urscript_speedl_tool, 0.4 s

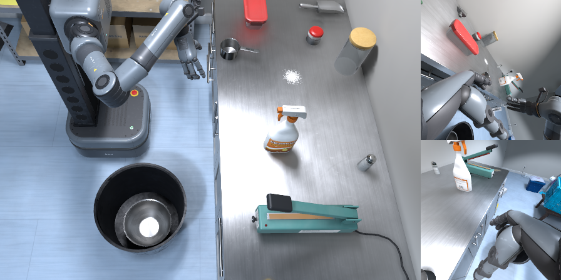R 31 1090 880, 41 89 20, 4 21 -98, 96, tips 17 -12 122, 29 105 124, 6 106 125, -18 106 121. L -36 1072 1199, -15 -13 -98, -94 -30 18, 96, tips 17 13 122, 29 -106 123, 6 -107 125, -18 -107 121. Camera 2116, 6 89 45, 100 -7 0

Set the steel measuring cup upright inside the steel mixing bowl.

speedl(in_tool([0.147, -0.169, 0.061, 0.19, -0.14, -0.66]), a=5) # right
rq_move(0) # right
set_thumb([0.000, 0.000, 0.000]) # right
set_index([0.000, 0.000, 0.000]) # right
set_middle([0.000, 0.000, 0.000]) # right
set_ring([0.000, 0.000, 0.000]) # right
speedl(in_tool([0.000, 0.000, 0.000, 0.00, 0.00, 0.00]), a=5) # left
rq_move(0) # left
set_thumb([0.000, 0.000, 0.000]) # left
set_index([0.000, 0.000, 0.000]) # left
set_middle([0.000, 0.000, 0.000]) # left
set_ring([0.000, 0.000, 0.000]) # left
